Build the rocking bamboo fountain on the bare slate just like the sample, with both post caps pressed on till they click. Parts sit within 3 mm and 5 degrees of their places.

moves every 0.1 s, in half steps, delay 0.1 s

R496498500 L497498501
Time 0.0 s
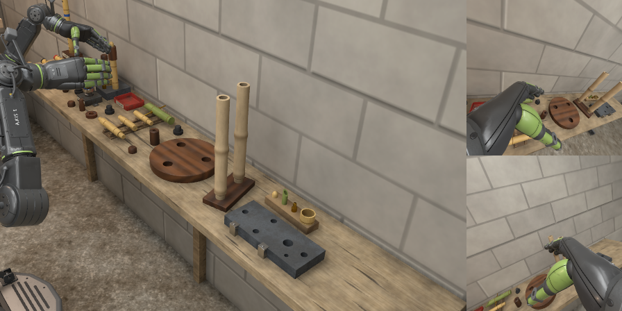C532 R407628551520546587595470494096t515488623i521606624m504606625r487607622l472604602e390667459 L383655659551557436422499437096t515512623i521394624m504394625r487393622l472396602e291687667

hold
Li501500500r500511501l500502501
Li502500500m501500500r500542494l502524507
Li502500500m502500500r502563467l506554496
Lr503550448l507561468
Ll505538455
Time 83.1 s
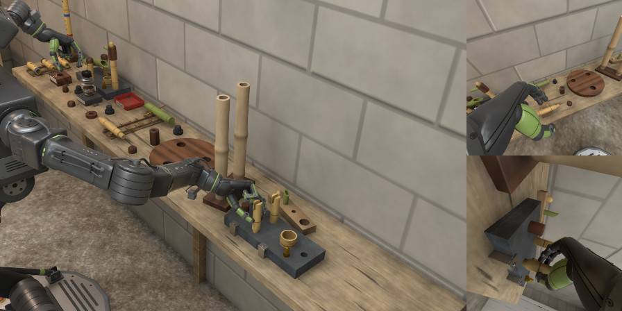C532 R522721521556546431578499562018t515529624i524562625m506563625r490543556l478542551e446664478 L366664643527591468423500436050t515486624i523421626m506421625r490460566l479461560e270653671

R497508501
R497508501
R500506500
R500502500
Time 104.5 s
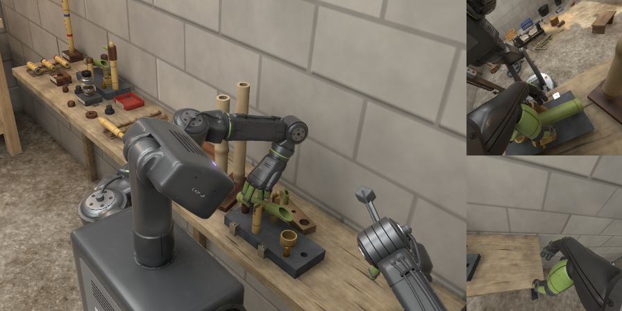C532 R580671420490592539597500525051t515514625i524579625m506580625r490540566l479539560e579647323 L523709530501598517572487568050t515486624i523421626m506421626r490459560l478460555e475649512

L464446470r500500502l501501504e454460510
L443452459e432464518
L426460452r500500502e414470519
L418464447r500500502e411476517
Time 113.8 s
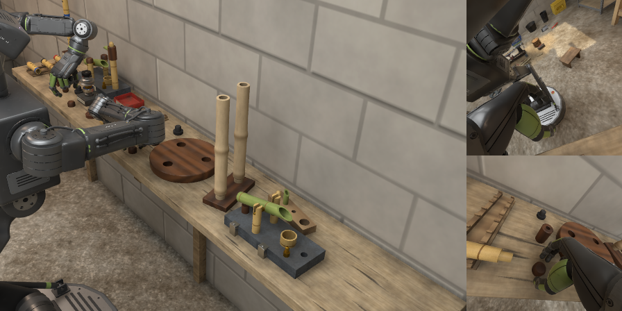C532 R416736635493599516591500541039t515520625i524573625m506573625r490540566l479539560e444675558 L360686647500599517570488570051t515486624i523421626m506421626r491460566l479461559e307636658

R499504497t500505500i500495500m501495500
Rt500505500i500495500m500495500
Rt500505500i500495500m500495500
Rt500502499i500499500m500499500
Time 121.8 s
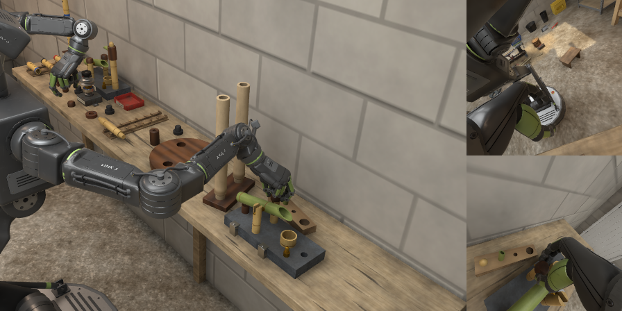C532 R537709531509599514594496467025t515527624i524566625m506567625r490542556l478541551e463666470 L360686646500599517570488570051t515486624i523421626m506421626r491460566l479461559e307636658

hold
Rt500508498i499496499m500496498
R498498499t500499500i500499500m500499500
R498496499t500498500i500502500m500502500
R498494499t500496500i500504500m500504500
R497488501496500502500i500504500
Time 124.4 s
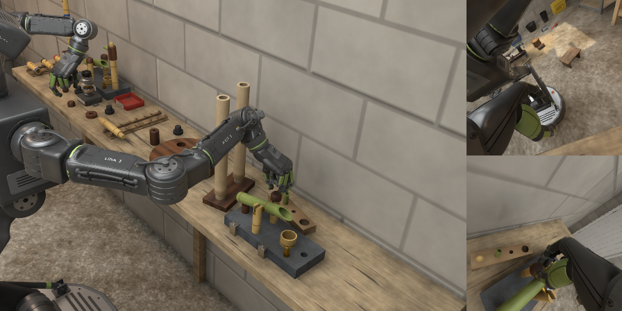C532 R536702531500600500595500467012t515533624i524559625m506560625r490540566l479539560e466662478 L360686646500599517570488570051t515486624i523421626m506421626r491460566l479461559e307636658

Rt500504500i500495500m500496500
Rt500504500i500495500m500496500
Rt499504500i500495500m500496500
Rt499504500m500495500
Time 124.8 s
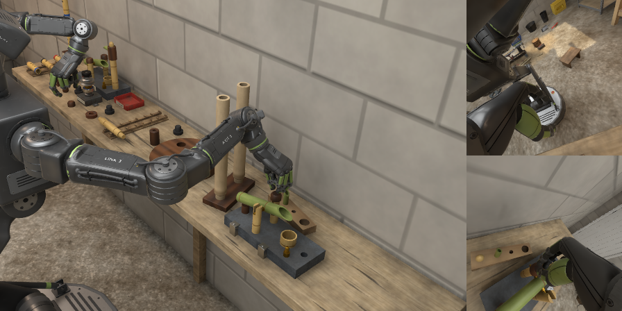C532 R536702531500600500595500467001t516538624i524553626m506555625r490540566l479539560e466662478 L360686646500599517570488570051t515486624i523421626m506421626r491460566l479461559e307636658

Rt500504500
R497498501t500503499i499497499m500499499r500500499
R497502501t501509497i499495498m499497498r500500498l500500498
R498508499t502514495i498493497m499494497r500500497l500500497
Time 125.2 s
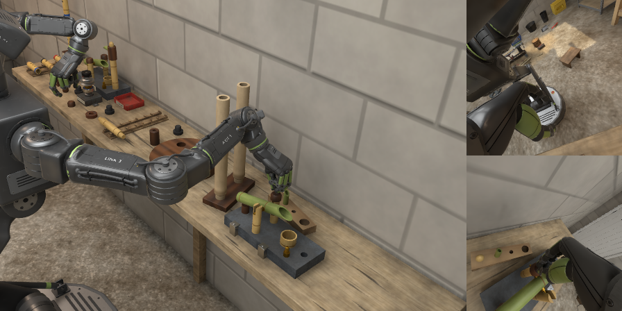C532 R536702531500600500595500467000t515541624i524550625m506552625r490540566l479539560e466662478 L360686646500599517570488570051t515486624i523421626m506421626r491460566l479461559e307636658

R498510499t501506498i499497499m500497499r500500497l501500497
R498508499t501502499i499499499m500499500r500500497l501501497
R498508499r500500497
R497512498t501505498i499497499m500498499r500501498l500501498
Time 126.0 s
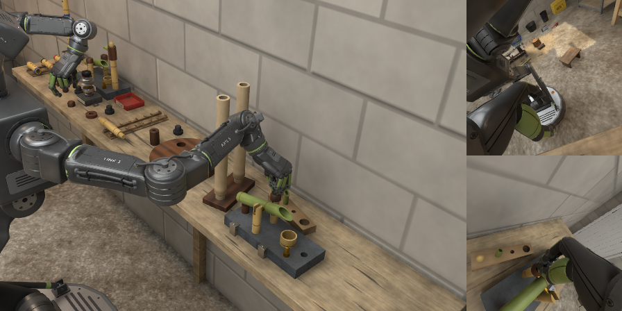C532 R536705532501600501594499467000t515543624i523549625m506550624r490541559l479540554e466663478 L360686647501599517570488570051t515486624i523421626m506421626r491460566l479461559e307636658

R498534496r499501498l500501498
R498538496r499501498
R503502499500500500500
hold
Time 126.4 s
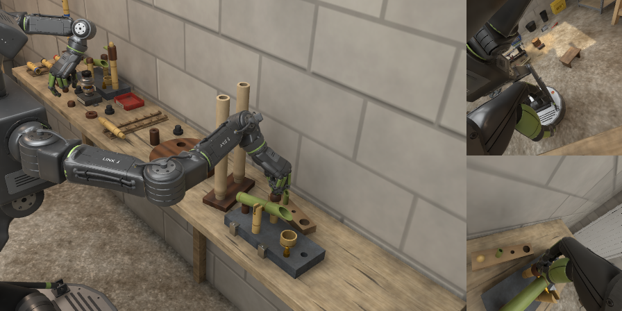C532 R536704532502600502594498467000t515543624i524549625m507550624r490543557l478541551e466664477 L359686647501599517570487570051t515486624i523421626m506421626r491460566l479461559e307636658

hold
R499502497499500502500
hold
hold
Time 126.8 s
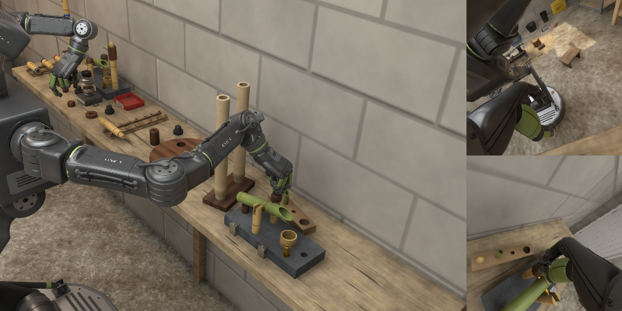C532 R537704532502600502595499467000t515544624i524549625m507550624r490543556l478541551e466663478 L360686647500599517570488570051t515486624i523421626m506421626r491460566l479461559e307636658

R498482499 L500494500501492498500
R497460498 L499490502501484498500
R491432499504496500500m499494497 L497484505500476496500
R484416500506490501500 L493482508501470494500
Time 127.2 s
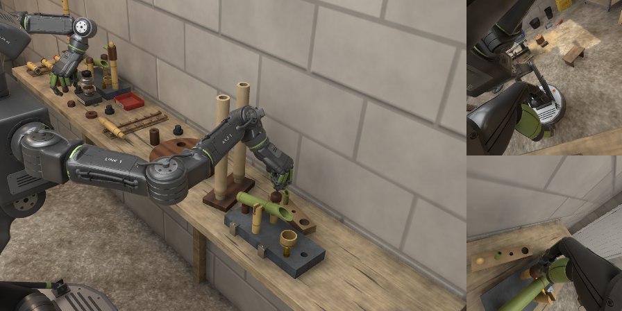C532 R537698532501600502595499468000t515544624i524549625m507550624r490543556l478541551e466661477 L360684647500598517562486577051t515486624i523421626m506421626r491460566l479461559e305636658

R467404501510482503500 L492478509501464494500
R451406504514476504500 L494478510501462494500
R435414508516472505500e484476460 L496476514501462494500e478498494
R423424508516470505500 L495476516501462494500e476496493
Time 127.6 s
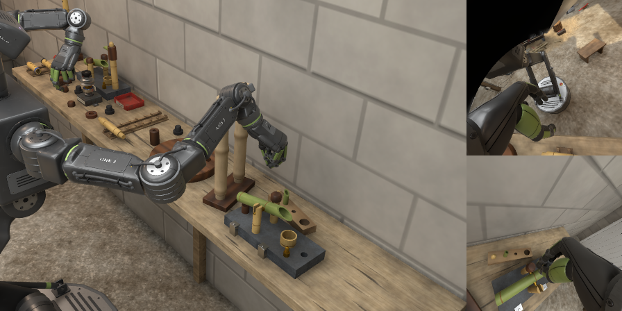C532 R529680533499599510598503482000t515544624i524549625m506550624r490543556l478541551e464658473 L359681649500598518541483590051t515486624i523421626m506421626r491460566l479461559e301637657

R414436512516470505500t501505498i499497499m500498499r500501498l500501498 L494476518501462494500
R406446514516470505500t501501499i499499500m500499500r500501500l500501500 L494478518501462494500
R402456516517470503500i500499500m499500500r500500502l501499502 L493478519501462494500
R399464517515470502500t500502499r500499503 L493480519500462496500
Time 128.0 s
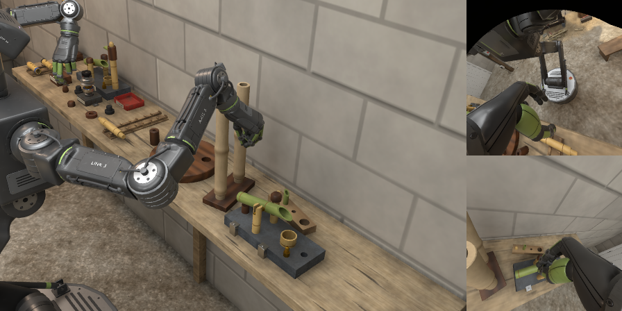C532 R510667536493598521600506505000t515542624i524550626m506551625r490543556l478542551e460655464 L359676653499598519513481597051t515486624i523421626m506421626r491460566l479461559e296637656

R397472518514470504500r500499503l501499503 L492480521500462496500
R396476520514470504500m500499500r500499502 L492480521501464494500
R394482521512470503500t501503499i499498499 L492482521500464493500
R393488523512470503500m501499499r500499501 L491482523499462495500
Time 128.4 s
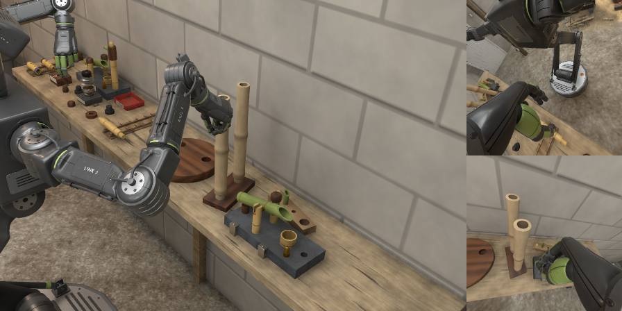C532 R488662541487595528596505527000t515542624i524550626m505551625r490542559l479541554e456655457 L357672658498598519485481597051t515486624i523421626m506421626r491460566l479461559e291639655

R392494525512468503500l500499501 L493484524500462496500e477504491
R393498523510468503500 L493484524500462496500e476506490
R395502524510470503500m500499500 L493486524500462496500e479508492
R397506525510470503500 L492488525499462495500e479510492
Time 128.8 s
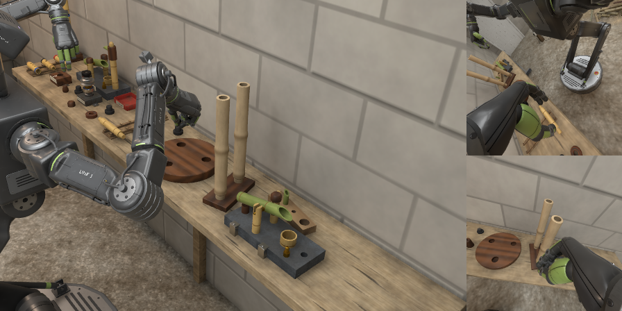C532 R465661546479593531587503548000t515542624i524550625m506551624r490541560l478540555e453656453 L356669663496598517457483589051t515486624i523421626m506421626r491460566l479461559e286641654

R404510525508470502500 L494488526499462495500
R417512523508474502500 L492490525500462496500
R439512517506484501500 L491490527500462496500
R461508512502494501500 L491492527499462495500
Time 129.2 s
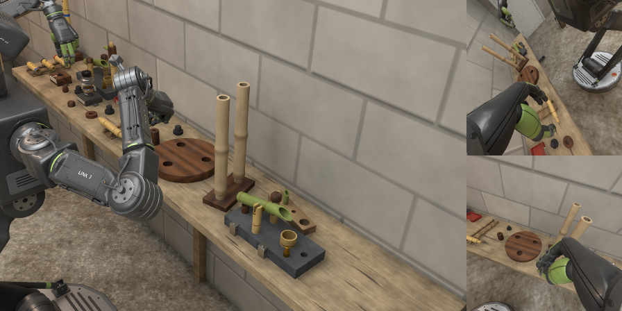C532 R446663551473591532576500564000t515542624i524550625m506551625r490541560l478540555e453656453 L354667669495599515433486573051t515486624i523421626m506421626r491460566l479461559e282643652

R480504507 L493494528499462495500
L493494528500462496500
R501500498 L494496526499462497500
L492496525499462497500
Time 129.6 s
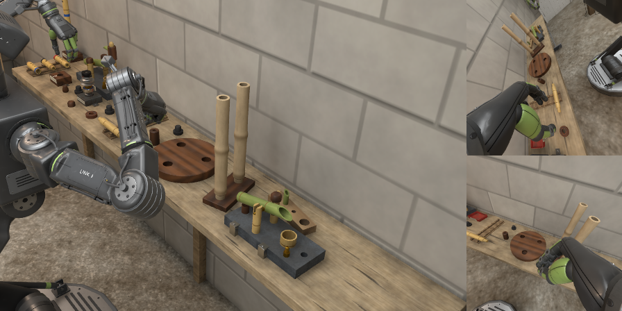C532 R442664552472591532576500565000t515542624i524550625m506551625r490541560l478540555e454656454 L352665675495599513415489551051t515486624i523421626m506421626r491460566l479461559e279646651

L491498527500462496500
L491500527499462495500
L491502527498462496500
L493502528499462497500
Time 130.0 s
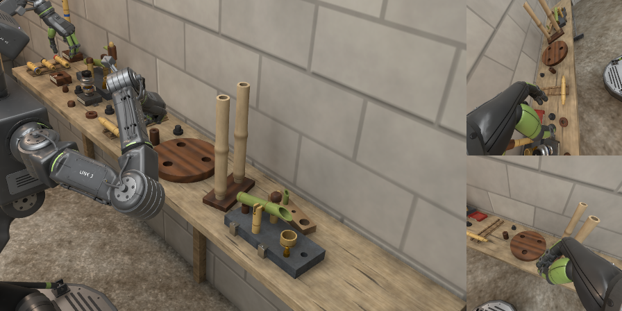C532 R442664552472591532576500565000t515542624i524550625m506551625r490541560l478540555e454656454 L351666681495599510403493525051t515486624i523421626m506421626r491460566l479461559e276650650

L492504530499462497500
L490506529499462497500
L490508529499462497500
L491508527499462497500
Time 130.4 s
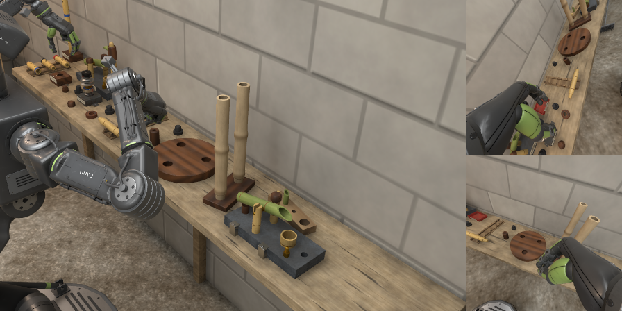C532 R442664552472591532576500565000t515542624i524550625m506551625r490541560l478540555e454656454 L348667688495600507400495493051t515486624i523421626m506421626r491460566l479461559e273653649

L493510528499462497500
L492512530499462497500
L490514529499462497500
L491516527499462497500
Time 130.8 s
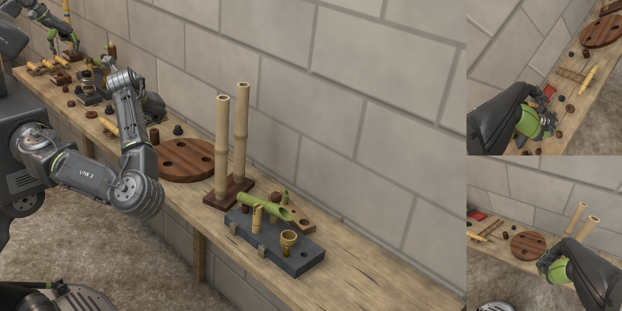C532 R442664552472591532576500565000t515542624i524550625m506551625r490541560l478540555e454656454 L347670694495600505405497468051t515486624i523421626m506421626r491460566l479461559e272655648

L491516527499462497500
L490518529499460497500
L490520529499460497500
L492522530499462497500
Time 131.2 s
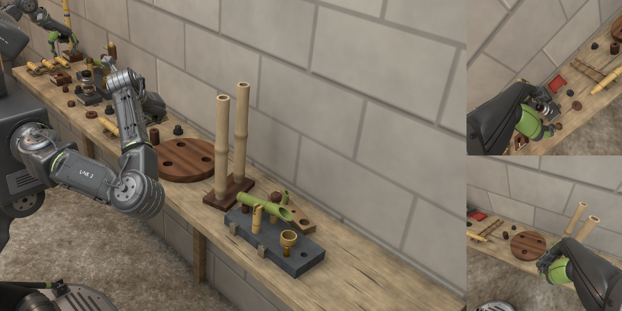C532 R442664552472591532576500565000t515542624i524550625m506551625r490541560l478540555e454656454 L345674700496600503418499442051t515486624i523421626m506421626r491460566l479461559e271658647

L491526527499462497500
L491528527500462500500
L491530527500462500500
L491532527501462498500
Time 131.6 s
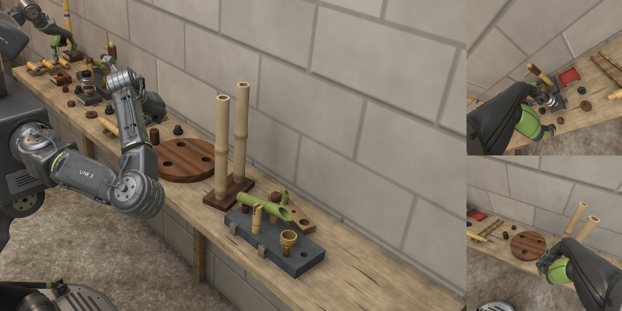C532 R442664552472591532576500565000t515542624i524550625m506551625r490541560l478540555e454656454 L343680706497600501438499422051t515486624i523421626m506421626r491460566l479461559e270659647

L491534527501462498500
L489536526498462499500
L489540526498460499500
L491544527501460498500
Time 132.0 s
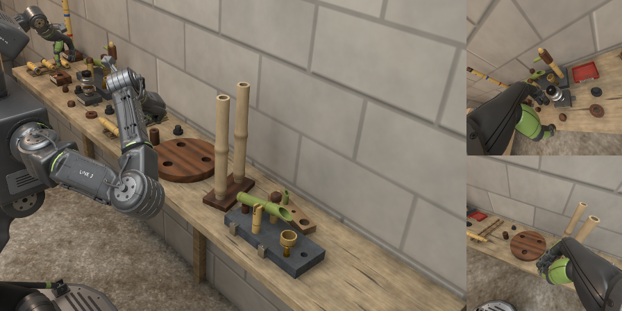C532 R442664552472591532576500565000t515542624i524550625m506551625r490541560l478540555e454656454 L340688713499600500463499407051t515486624i523421626m506421626r491460566l479461559e271659648

L492548525501462498500
L491552523500462500500
L491558523500462500500
L491564523503462499500
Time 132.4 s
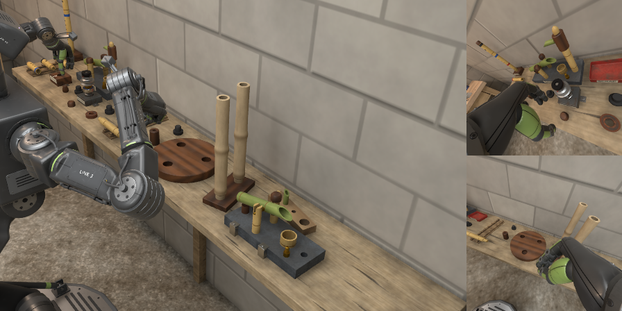C532 R442664552472591532576500565000t515542624i524550625m506551625r490541560l478540555e454656454 L338699718499600499491499400051t515486624i523421626m506421626r491460566l479461559e273658649

L491576520502464501500
L494584518500470500500
L494588515501482498500
L495584509
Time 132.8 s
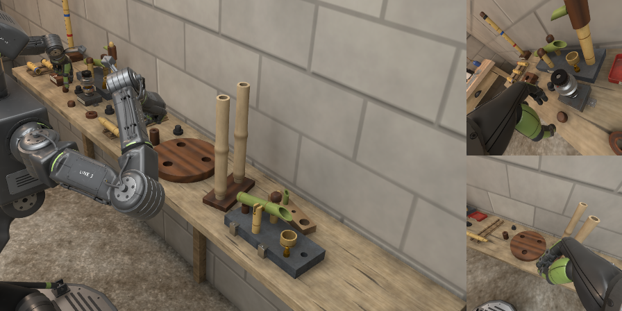C532 R442664552472591532576500565000t515542624i524550625m506551625r490541560l478540555e454656454 L337716723500600500515500401051t515486624i523421626m506421626r491460566l479461559e278657652

L498564503
L500540500500500500500
L499520497
hold
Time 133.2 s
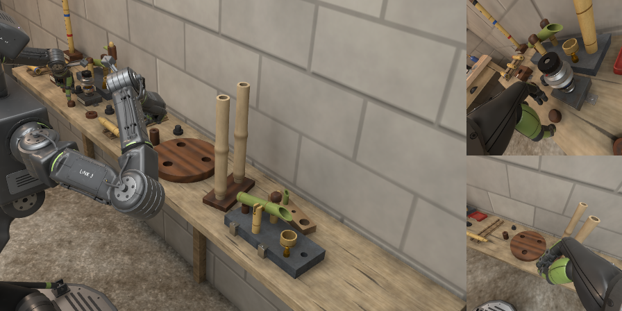C532 R442664552472591532576500565000t515542624i524550625m506551625r490541560l478540555e454656454 L336729724500600500516500401051t515486624i523421626m506421626r491460566l479461559e281659654

hold
L501496498
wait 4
R502500497
L503498499
R502500497
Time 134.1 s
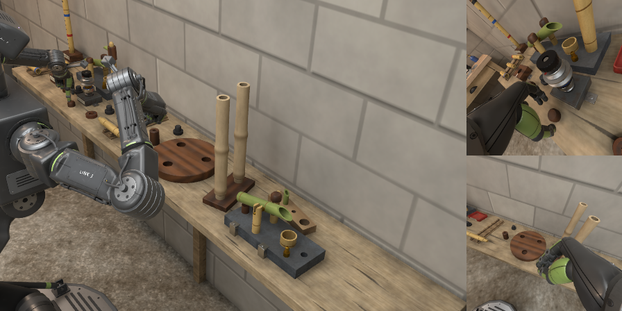C532 R442664552472591532576500565000t515542624i524550625m506551625r490541560l478540555e454656454 L336729724500600500516500401051t515486624i523421626m506421626r491460566l479461559e281659654

L501498498
hold
Lt500495500i500505500m500505500
L499508497
L502522497t500495500i500505500m500506500
